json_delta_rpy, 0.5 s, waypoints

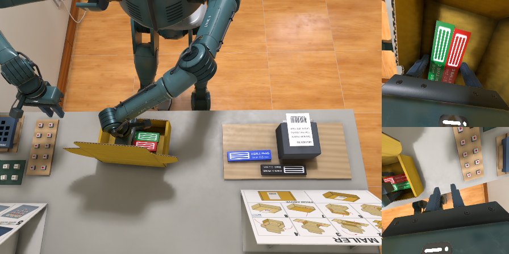R 456 -302 160, 17 0 -99, -1 -100 -1, 26. L 490 -63 17, 0 14 -99, 100 -2 0, 78. Base. Camera 749 196 985, -31 -7 -95, -8 100 -4

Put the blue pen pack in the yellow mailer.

{"right": {"position": {"x": -0.1, "y": 0.0, "z": 0.1}}, "left": {"position": {"x": -0.3, "y": 0.4, "z": 38.8}, "rotation": {"roll": 0.0, "pitch": -0.2, "yaw": 0.0}}}
